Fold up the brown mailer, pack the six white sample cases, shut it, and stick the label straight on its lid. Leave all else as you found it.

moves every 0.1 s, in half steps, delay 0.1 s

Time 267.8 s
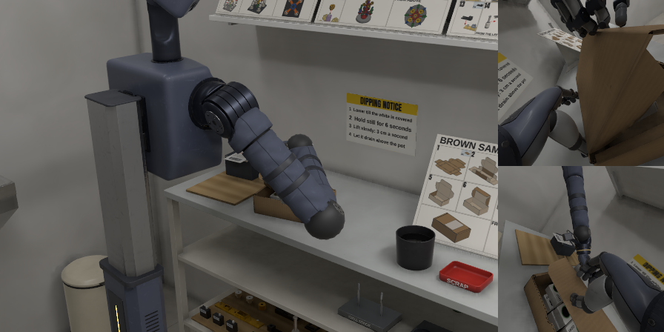C521 R518678714494589546489454588034t515522624i521571625m504572625r487572622l472574609e535663594 L532706745521597488416524549096t515512623i521394624m504394625r488393622l472396602e443615779

R499514496540498505500t499500500
R503514497540498505500
R507514497538500505500t499500501
R512516503530502505500
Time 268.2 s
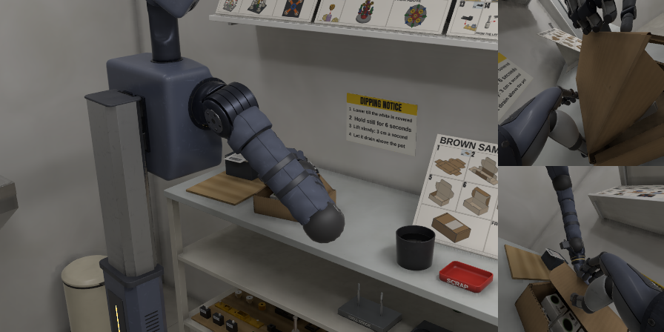C521 R517679714489571570489430570034t515522624i521571625m504572625r487572622l472574609e535659585 L532706745521597488416524549096t515512623i521394624m504394625r488393622l472396602e443616779

R511514507520500503500
R505510505510500500500
Rt499498500
Rm500499500
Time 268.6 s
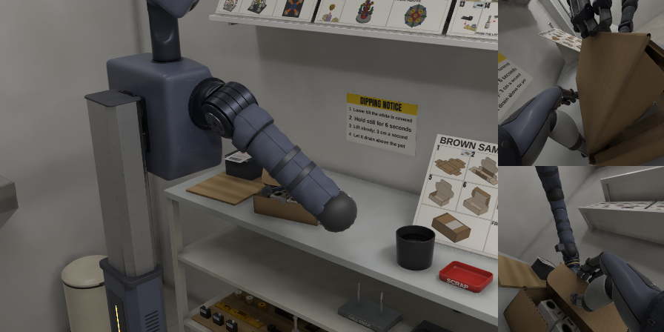C521 R518681715488559580491419558033t515523625i521571625m504572625r487572622l472574609e541654587 L532706745521597488416524549096t515512623i521394624m504394625r488393622l472396602e443615779

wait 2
Rm500498500
Li500501500
Rt499498499
hold
R502500500
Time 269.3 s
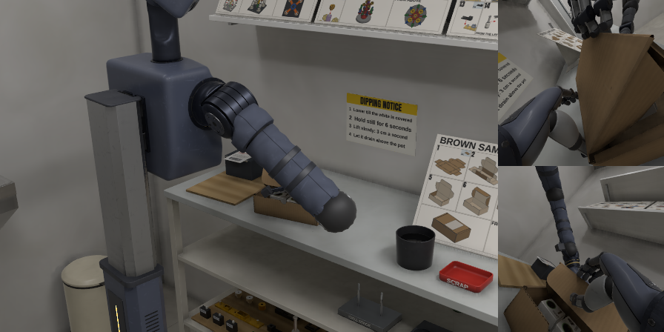C521 R518681715488559580491419558034t516522625i521571625m504572626r487572622l472574609e541654587 L532706745521597488416524549096t515512623i521395624m504394625r488393622l472396602e443615779

Rt498499500 Li500501500
Rr500498500l500497500 Li500502501
Rt499506499i500497499m500497499r500494500l500494500 Li500504501
Rt500513498i500493499m500496499 Li500505502
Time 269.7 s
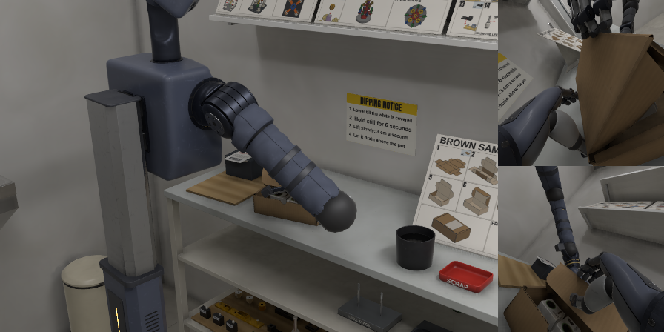C521 R518681715488559580491419558034t516522624i521571625m504572626r487571622l472573609e541654587 L532706745521597488416524549096t515512623i521396624m504394625r488393622l472396602e443615779

Rt500515497i500493498m500495498 Li500505501
Rt500510498i500495499r500498500l500498500 Li500504501
Rt499504499m500494499r500498500l500497500 Lt501499500i500503501
Rt498496502i500501502m500495500r500497500 Lt501500500i500503501
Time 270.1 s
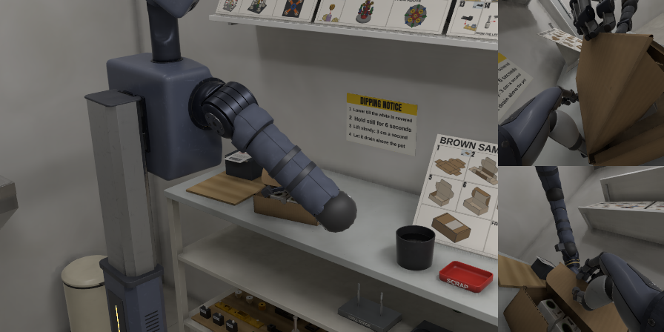C521 R518681715488559580491419558018t517534622i521564623m504571625r487566622l472568609e541654587 L532706745521597488416524549096t515512623i521402626m504394625r488393622l472396602e443615779

Rl500498500 Li500502500
Rt498496502i500501501r500498500l500498500 Lt500501500
Ri500499500m500496500r500497500l500497500
Rl500497500 Li500501501
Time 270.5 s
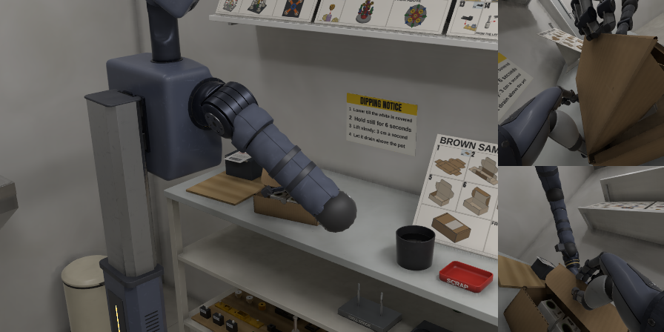C521 R518681715488559580491419558019t518532623i521565625m504568625r487563622l472565609e541654587 L532706745521597488416524549096t515513623i520404626m504394625r488393622l472396602e443615779

Rm500496500r500498500l500497500 Lt500499500i500502501
Rt498497500m500497499r500498500 Li501501501
R500510500 Li501499500
R499518498 Li501498499
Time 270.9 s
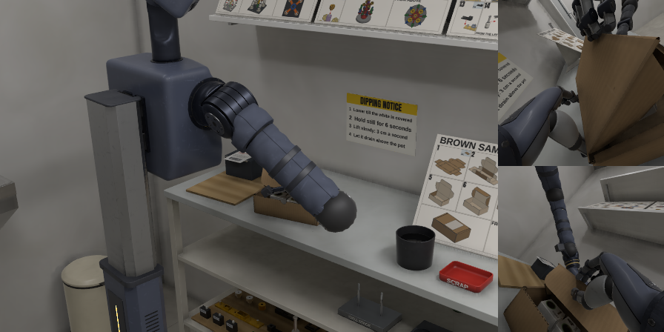C521 R518681715488559580491419558019t518531624i521564625m504566626r487560622l472561609e541654587 L532706745521597488416524549096t515512623i520405627m504394625r488393622l472396602e443615779

R497524497500502500500t497498501 Li501498499
R497524497i500501500 Li501496499
R499526498 Lt501501500
R500526498
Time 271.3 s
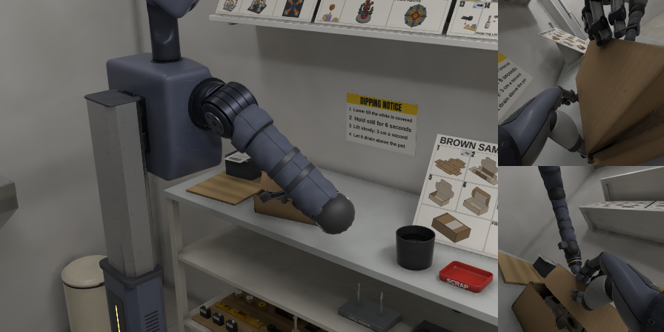C521 R517685714489558580492419558019t517530624i521563625m504565625r487559622l472561609e540655586 L532706745521597488416524549096t514512623i521403626m504394625r488393622l472396602e443615779

R500526500
R500526500 Lt502500500i501499499
R501520502t499499500
Lt503500500
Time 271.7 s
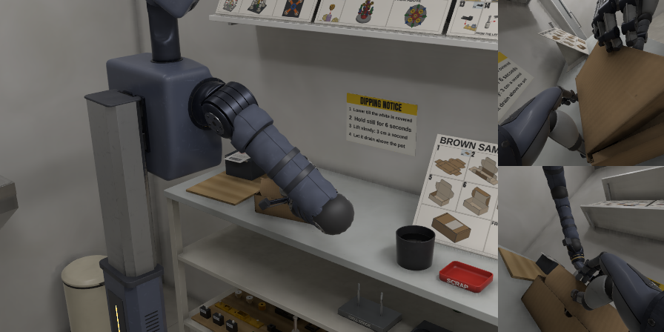C521 R517689712489558580492419558019t516529624i522562624m504565625r487559622l472561609e539655587 L532706746521597488416524549096t514513623i520401626m504394625r488393622l472396602e443615779

hold
Rt499500500i499502501m500499500
Lt503501499i502499500
Li502500501
Rt499501500i500502501l500499500 Lt503501499i502501501
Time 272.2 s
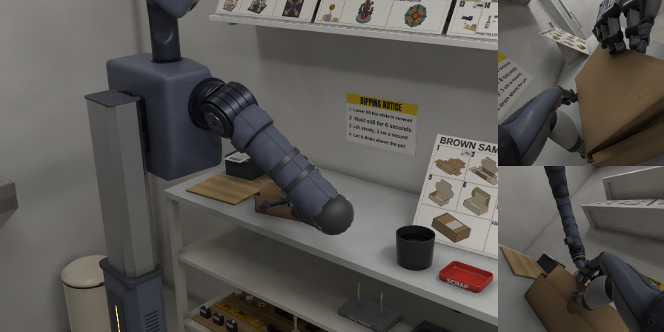C521 R516691712489559580492419558019t516528624i521561624m504564625r487559622l472561609e539656587 L533706746521597488416524549096t515511623i520402626m504394625r488393622l472396602e443615779

Lt504500500i502503501
Lt504498501i503503501
Lt505497501
Lt504497501
Lt503498500i502502500
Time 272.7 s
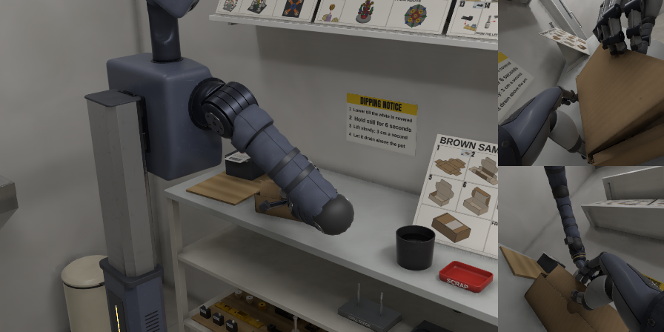C521 R516691712489559580492419558019t517528625i521561624m504564625r487559622l472560609e539656587 L533705746521597488416524549096t517510623i521402626m504394625r488393622l472396602e443615779

Lt502499500
Li502501500
Lt502499501i502501501
hold
Lt503499500i502502500
Lt503499500i502502500
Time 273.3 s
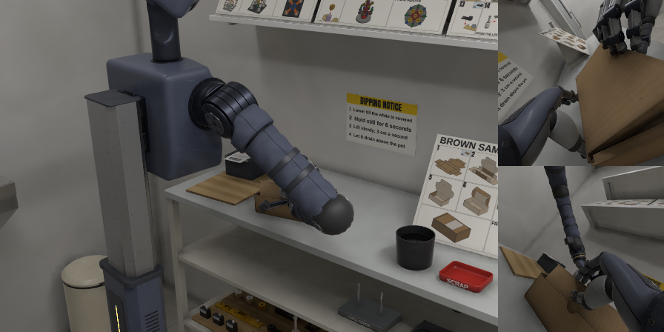C521 R516691712489559580492419558019t517528625i521561624m504564625r487559622l472560609e539656587 L533705746521597488416524549096t515509623i521401626m504394625r488393622l472396602e444615779

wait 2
Li502501501
hold
Li502501500
hold
Li502500500
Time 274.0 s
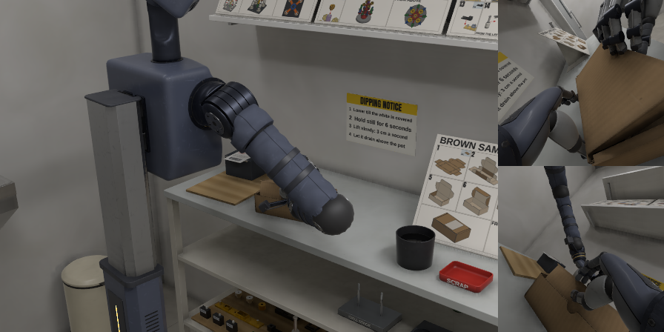C521 R516691712489559580492419558019t517528625i521561624m504564625r487559622l472560609e539656587 L533705746521597488416524549096t515508623i521402626m504394625r488393622l472396602e444615779

Li502499500
hold
R504502507494500499500
R503500515474502496500t498498500i500506501m500503500r500505500l500505500
R501498521458502494500t499494500i500511501m500508500r500510500l500510500
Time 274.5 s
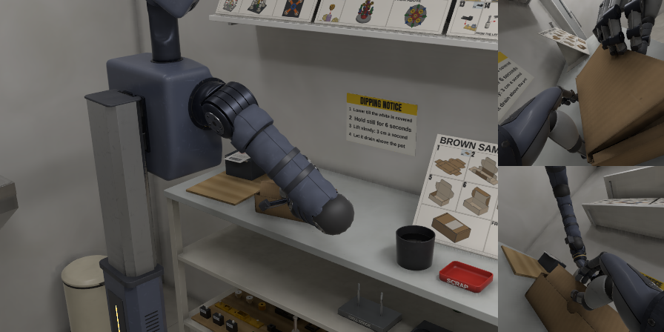C521 R517691712489562578491422562018t516528624i522559624m504564625r487559622l472560609e539655587 L533705746521597488416524548095t515508623i520402626m504394625r488393622l472396602e444615779

R497500520452500495500t499491500i500516502m500510500r500510500l501511500
R500504518450500494500t500493500i500520504r500511500l500511500
R502508517450502492500i500523504l500508500 L496502491
R506510518450502492500i499525504
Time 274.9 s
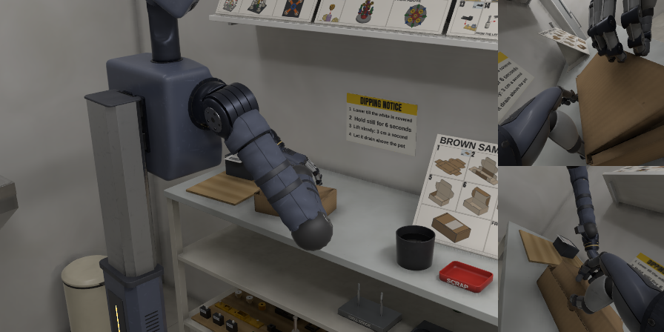C521 R515692714492586550487449585031t515520625i521558621m504574625r487572622l473574610e528666589 L533705746521597488416524549095t513508623i520402626m504394625r488393622l472396602e443615779

R506510518450502492500i499529504
R501510515450502492500i500515502 Lt504500500
R498508510450502492500i500497501 Lt500502500i501498499
R498508508450500494500t500506499i500498500 Li499494499
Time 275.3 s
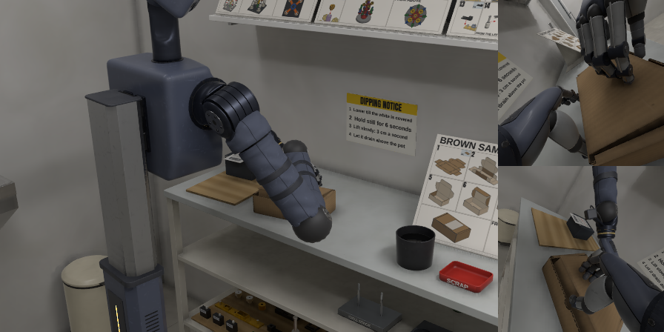C521 R516694716498599516486484598045t515519625i521585626m504574625r487575622l473577610e529670605 L532706745521597488416524549096t518508623i523402626m504394625r488393622l472396602e443615779

R498506508450500494500t501518496i500492499m500497499 Lt499501500i499493498
R499506506456500494500t502530491i500486497m500493498 Lt499498500i499494499
R499510504468500495500t500494501i501498500m500501501
R500512502482500498500i501498500 Lt499501500
